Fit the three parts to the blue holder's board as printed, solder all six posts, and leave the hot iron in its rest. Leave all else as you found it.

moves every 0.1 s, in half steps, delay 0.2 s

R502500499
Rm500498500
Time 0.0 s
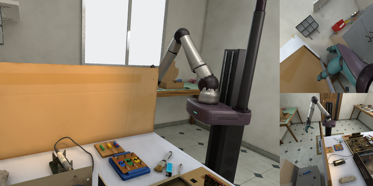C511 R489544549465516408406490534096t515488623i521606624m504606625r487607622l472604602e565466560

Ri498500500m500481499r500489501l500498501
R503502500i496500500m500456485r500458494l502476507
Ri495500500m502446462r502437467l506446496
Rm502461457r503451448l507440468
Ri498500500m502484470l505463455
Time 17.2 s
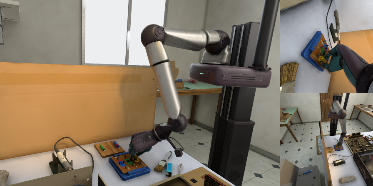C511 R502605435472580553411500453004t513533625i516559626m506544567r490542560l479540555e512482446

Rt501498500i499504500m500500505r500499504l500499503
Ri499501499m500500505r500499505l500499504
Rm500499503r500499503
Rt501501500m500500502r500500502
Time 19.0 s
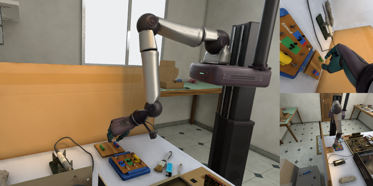C511 R473596452467580550413496450010t515529625i515565625m507544574r490540566l478539559e506469464

R449542533500498503500
R475536517
hold
hold
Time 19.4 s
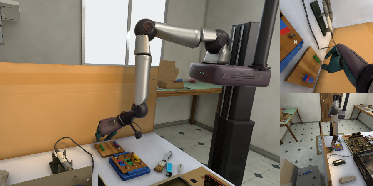C511 R462601459466580550414495449010t515529625i515565625m507544574r490540566l478539559e505473468

hold
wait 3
R501512502
R502522503
R504528502500502500500
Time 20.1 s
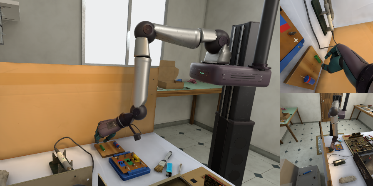C511 R462603459465580550414495449010t515529625i515565625m507544574r490540566l478539559e505476469

R503526500
R501522502
R501518502
R501512502
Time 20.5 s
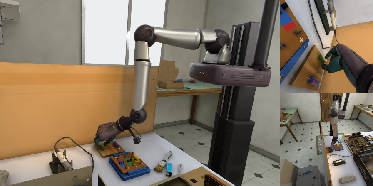C511 R462607459466580550414495450010t515529625i515565625m507544574r490540566l478539559e505480468

hold
hold
Rt502506500i500495500
hold
Rt502506500i500495500
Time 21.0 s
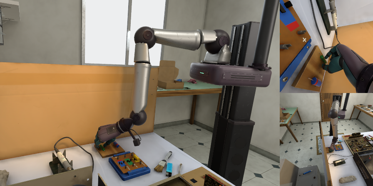C511 R462609459466580550414495450010t513529624i515565625m507544574r490540566l478539559e505481468

Rt503507500i501495500
Rt503507500i501495500
Rt502503499i500498499
Rt503507498i501494498r500500499
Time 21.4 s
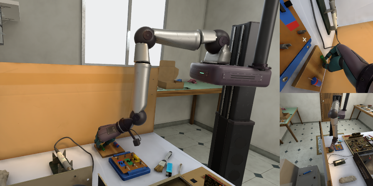C511 R462609459466579550414495450003t512534625i516560626m507544574r490540566l478539559e505482468

Rt503510496i501490496m500500497r500500497l501500497
hold
Rt503510497m500500497r500500497
Rm500500497r500500497l501501498
